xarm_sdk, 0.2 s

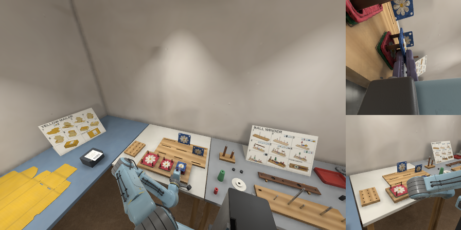R 103 -409 63, 0 -100 0, 0 0 100, 6. Base. Camera -29 99 818, 30 -82 -50, -94 -34 0
arm.set_servo_cartesian([102.8, -408.6, 63.5, 90.2, -0.1, 0.0])
arm.set_gripper_position(67)
base.move(0.0, 0.0, 0.0)

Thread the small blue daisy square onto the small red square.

arm.set_servo_cartesian([102.9, -408.6, 58.5, 90.2, -0.2, -0.1])
arm.set_gripper_position(0)
base.move(0.1, 0.0, 0.0)
